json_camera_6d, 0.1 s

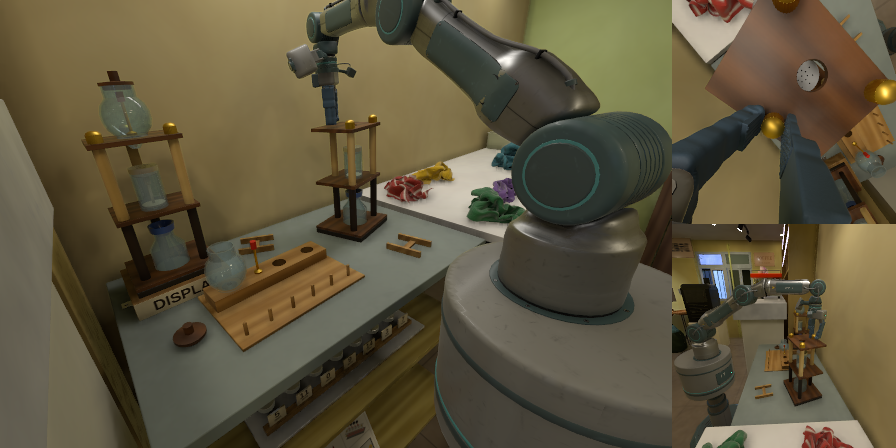R -15 -321 959, 9 91 39, -18 40 -90, 26. Base. Camera 453, -6 -91 -41
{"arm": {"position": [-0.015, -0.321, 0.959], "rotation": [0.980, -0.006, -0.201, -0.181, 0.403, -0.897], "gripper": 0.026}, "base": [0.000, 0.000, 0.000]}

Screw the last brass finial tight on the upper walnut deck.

{"arm": {"position": [-0.019, -0.321, 0.962], "rotation": [0.859, 0.141, -0.492, -0.506, 0.378, -0.775], "gripper": 0.022}, "base": [0.000, 0.000, 0.000]}
